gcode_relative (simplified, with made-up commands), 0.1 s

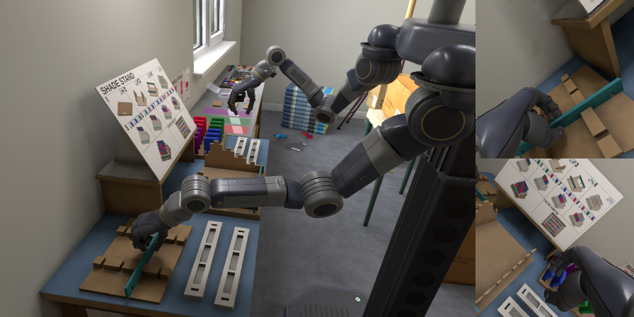R 502 -331 242, 0 0 -100, 98 21 0, 30, tips 15 24 124, 24 69 125, 6 69 125, -10 40 66, -21 39 60. L 671 216 42, 9 0 -100, -100 3 -9, 16, tips 15 -31 124, 24 -62 125, 6 -62 126, -10 -40 66, -21 -39 60. Base. Camera 391 799 644, 9 -88 -47, -99 -13 5

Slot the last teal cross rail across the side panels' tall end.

T1 G91 G1 X0.0 Y0.0 Z0.0 A0.0 B0.0 C0.0 S30.0
T2 G91 G1 X0.2 Y0.2 Z-0.4 A0.0 B0.0 C0.0 S7.4
T2 M100 (thumb) 0.0 -1.3 0.0
T2 M100 (index) 0.0 1.7 0.0
T2 M100 (middle) 0.0 1.8 0.0
